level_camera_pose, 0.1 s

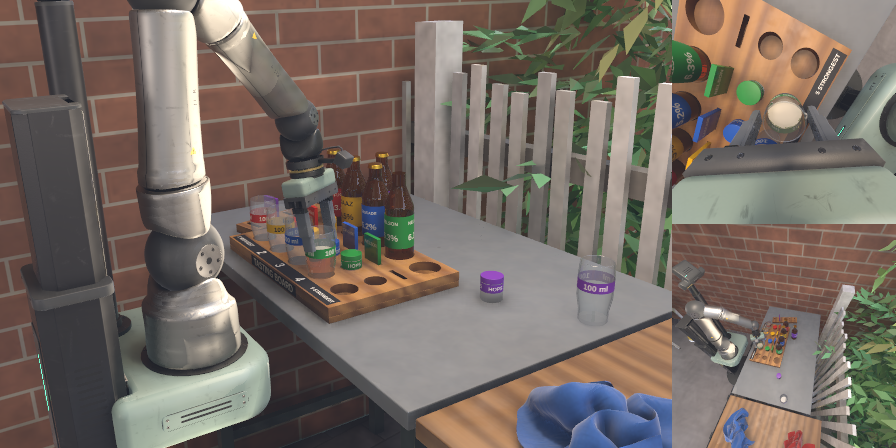R -42 422 1187, 15 98 -9, -50 0 -87, 66. Base. Camera 522, -1 32 95, 100 3 0
R489606547515598491450500413066 B500500500

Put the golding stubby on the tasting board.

R490595547515598492452500412066
